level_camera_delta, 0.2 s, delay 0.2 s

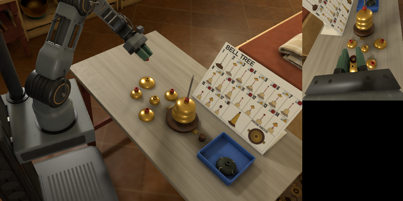R 46 797 988, 73 50 -48, -54 -1 -84, 19. Base. Camera 1734, 6 74 67, 100 -8 0

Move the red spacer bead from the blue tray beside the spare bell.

R469577545500497500491 B500500500
